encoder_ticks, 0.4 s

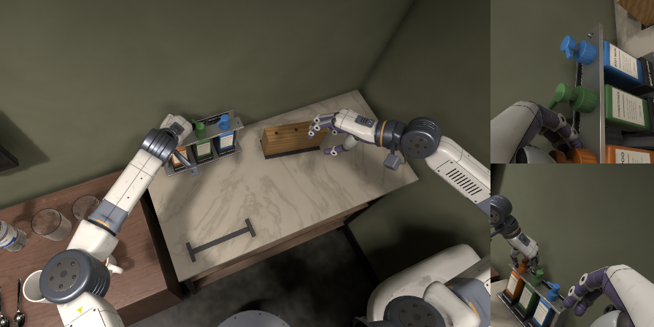R joints 57 90 -48 117 114 -39 -3, 499 -301 346, 19 43 -88, 84 39 37, 42, tips 15 18 124, 24 76 125, 6 76 126, -10 40 66, -21 39 59. L joints 79 16 -83 65 61 -47 -7, 736 15 169, 34 18 -92, -56 83 -4, 26, tips 19 -27 124, 23 -68 125, 5 -67 125, -10 -41 57, -22 -41 52. Torso joints 724. Camera 219 86 1055, 37 -24 -90, -39 -92 8
2696,3070,1507,3376,3342,1599,2011,42,15,18,124,24,76,125,6,76,126,-10,40,66,-21,39,59,2946,2231,1098,2787,2747,1516,1965,26,19,-27,124,23,-68,125,5,-67,125,-10,-41,57,-22,-41,52,724

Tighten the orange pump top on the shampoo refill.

2696,3068,1507,3375,3340,1597,2012,43,14,18,125,24,76,126,6,76,126,-10,40,66,-21,39,59,2921,2235,1165,2712,3003,1520,1535,10,13,-48,117,22,-55,121,6,-55,120,-11,-42,57,-21,-42,51,724
